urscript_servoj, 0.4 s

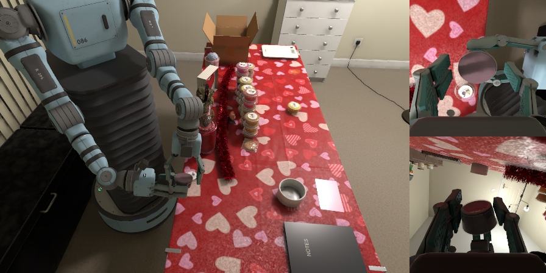R joints 30 -3 37 96 -48 56, 564 -8 89, 63 76 -16, -78 60 -19, 50. L joints 58 -17 34 5 -79 -25, 560 3 121, 16 -28 -95, -62 -78 12, 84. Torso joints 357. Camera 977 -258 773, -55 46 -70, 64 77 0
servoj([0.5251, -0.0559, 0.6428, 1.6679, -0.8335, 0.9750]) # right
rq_move(149) # right
servoj([1.0048, -0.2910, 0.5858, 0.0827, -1.3873, -0.4293]) # left
rq_move(76) # left
set_torso([0.357])

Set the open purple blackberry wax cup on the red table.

rq_move(161) # right
servoj([0.9954, -0.2932, 0.5976, 0.0742, -1.3863, -0.4313]) # left
rq_move(138) # left
